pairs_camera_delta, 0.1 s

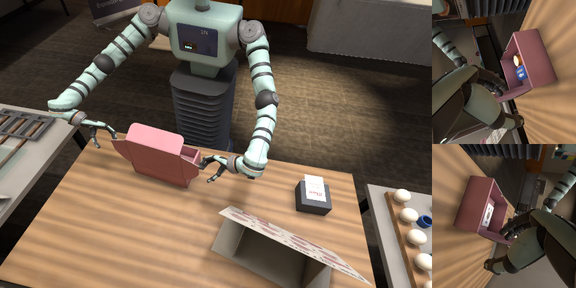R -448 -4 923, 33 94 13, 88 -35 31, 46, tips 13 10 105, 18 69 106, 3 69 105. L -37 111 852, -71 64 28, 43 72 -55, 46, tips 13 -10 105, 18 -69 105, 3 -69 105. Base. Camera 1689, 4 -62 -78

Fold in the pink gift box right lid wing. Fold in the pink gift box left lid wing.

R: position x=+3 y=+3 z=-1 rotation rx=-2.4 ry=-0.6 rz=-1.9 grip=-1 thumb thumb_x=+0 thumb_y=+1 thumb_z=-1 index index_x=+0 index_y=+0 index_z=+0 middle middle_x=+0 middle_y=+0 middle_z=+0 | L: position x=+0 y=+0 z=+0 rotation rx=+0.0 ry=+0.0 rz=+0.1 grip=-1 thumb thumb_x=+0 thumb_y=+0 thumb_z=+0 index index_x=+0 index_y=+0 index_z=+0 middle middle_x=+0 middle_y=+1 middle_z=+0 | base forward=+0 left=+0 turn_left=+0.0
